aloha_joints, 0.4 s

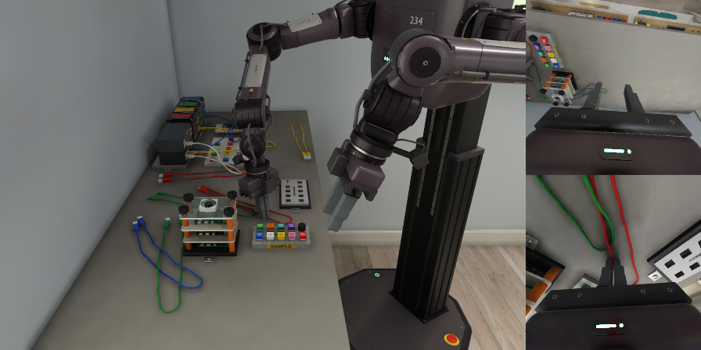R joints 80 24 -111 79 -58 1 38, 492 -86 13, -4 13 -99, -96 -29 0, 3. L joints 94 66 -89 101 -72 -1 97, 555 295 249, 34 -17 -93, 47 88 1, 40. Torso joints 781. Base. Camera 922 760 640, -40 -79 -47, -88 47 -3
[1.637, 1.145, -1.551, 1.755, -1.258, -0.014, 1.692, 0.37, 1.389, 0.415, -1.935, 1.375, -1.020, 0.026, 0.671, 0.03, 0.781, 0.000, 0.000, 0.000]

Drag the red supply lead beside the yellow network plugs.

[1.638, 1.148, -1.550, 1.759, -1.259, -0.014, 1.694, 0.37, 1.412, 0.419, -1.911, 1.435, -1.052, 0.009, 0.715, 0.00, 0.781, 0.000, 0.000, 0.000]
